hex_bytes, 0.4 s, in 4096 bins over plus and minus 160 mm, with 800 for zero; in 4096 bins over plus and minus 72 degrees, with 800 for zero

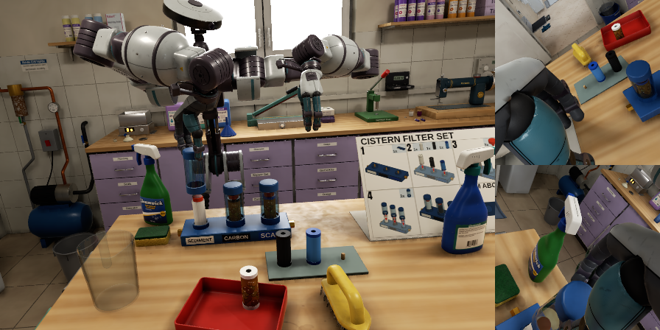R -173 251 939, 0 100 1, -58 -1 82, 49, tips 21 21 153, 30 91 155, 5 90 155. L 183 228 1109, -1 100 0, -3 0 100, 46, tips 21 -25 153, 30 -91 155, 6 -91 154. Base. Camera 522, -2 31 95, 100 7 0

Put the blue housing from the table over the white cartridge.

8058009D38028017F2B5E8008008008008008008008008008008008008008008009D7800800800800800800800800800800800800
